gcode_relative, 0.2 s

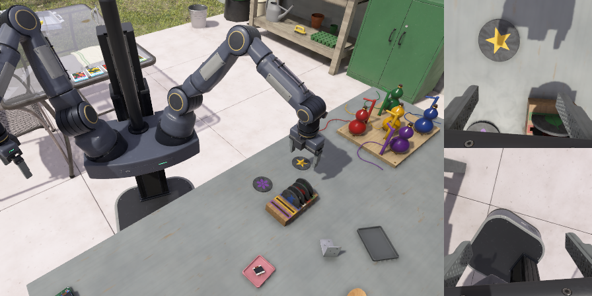R 171 -414 934, 0 0 -100, -77 -64 0, 110. L 426 539 914, -5 13 -99, 94 35 0, 92. Base. Camera 1042 9 1663, -69 24 -68, 33 94 0

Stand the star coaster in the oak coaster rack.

T2 G91 G1 X-23.1 Y25.4 Z-8.5 A-7.2 B-2.9 C0.1 S91.6
